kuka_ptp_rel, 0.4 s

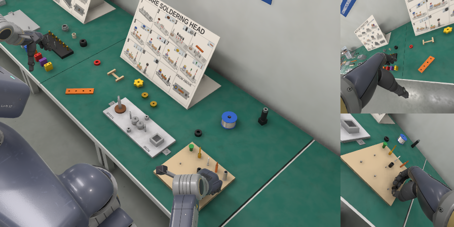R joints 99 69 -101 123 49 -60 29, 394 -327 35, 0 0 -100, 100 0 0, 12, tips 15 33 124, 24 60 125, 6 60 125, -10 40 66, -22 39 60. L joints 76 76 -61 104 61 -90 31, 477 396 193, 0 0 -100, -97 -26 0, 96, tips 15 12 123, 21 -106 124, 4 -106 125, -13 -107 122, -28 -104 102. Torso joints 505. Base. Camera -175 -587 1097, 56 37 -74, 54 -84 0

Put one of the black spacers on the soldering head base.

R: GRIP(0.0)
R: SET_thumb({thumb_x -0.9, thumb_y -2.0, thumb_z 0.1})
R: SET_index({index_x 0.1, index_y -6.2, index_z 0.1})
R: SET_middle({middle_x 0.0, middle_y 1.1, middle_z 0.5})
